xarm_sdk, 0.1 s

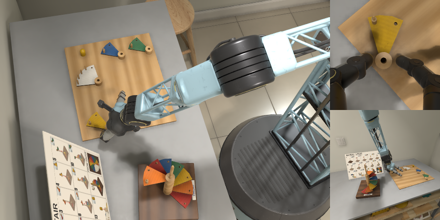R 774 -310 40, 22 -40 -89, -83 -55 4, 37, tips 0 -32 176, 30 124 157, 0 29 178, -30 125 157. Camera 987 344 1433, -27 -39 -88, -88 47 6
arm.set_servo_cartesian([773.9, -310.0, 39.6, 177.6, -27.1, -55.2])
arm.set_gripper_position(208)
arm.move_thumb(0.0, -32.0, 175.6)
arm.move_index(30.3, 124.5, 156.8)
arm.move_middle(0.0, 28.6, 177.7)
arm.move_ring(-30.3, 124.6, 157.0)

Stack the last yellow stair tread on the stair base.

arm.set_servo_cartesian([773.9, -309.7, 34.6, 177.6, -27.1, -55.2])
arm.set_gripper_position(169)
arm.move_thumb(0.0, -28.1, 175.5)
arm.move_index(30.3, 124.6, 156.7)
arm.move_middle(0.0, 24.6, 177.7)
arm.move_ring(-30.3, 125.1, 157.2)
